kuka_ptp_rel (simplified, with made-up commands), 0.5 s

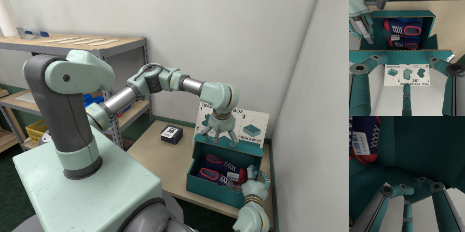R joints 7 2 6 110 56 -46 2, 600 -181 187, 94 34 -6, 20 -42 89, 15, tips 0 8 135, 17 10 147, -15 12 147. L joints 109 3 -93 93 123 -117 86, 523 -36 357, 40 14 -90, -71 67 -21, 92, tips 0 54 147, 47 -27 147, -46 -27 147. Torso joints 496. Base. Camera -43 -304 800, 63 59 -51, 68 -74 -1

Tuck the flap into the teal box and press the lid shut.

R: PTP_REL {A1 0.30, A2 -0.23, A3 -0.11, A4 -0.29, A5 -0.29, A6 0.00, A7 0.01}
R: GRIP(0.0)
L: PTP_REL {A1 -1.08, A2 0.17, A3 -0.49, A4 0.41, A5 -1.29, A6 0.50, A7 0.29}
L: GRIP(92.2)
